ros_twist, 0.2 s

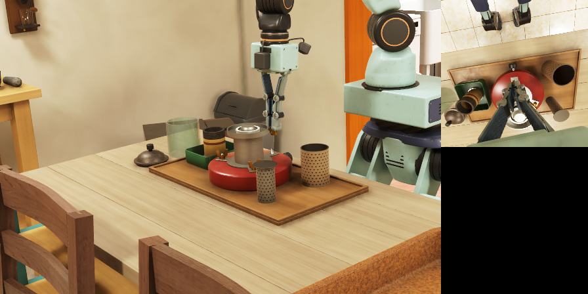R 449 2 125, 8 0 -100, -10 100 0, 3. Base. Camera 1494 1187 547, -57 -77 -29, -79 61 -7

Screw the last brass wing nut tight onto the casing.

twist: {linear: {x: 0.022, y: 0.005, z: -0.080}, angular: {x: 0.00, y: 0.00, z: 0.00}}
gripper: {position: 0.000}
cmd_vel: {linear: {x: 0.000, y: 0.000}, angular: {z: 0.00}}
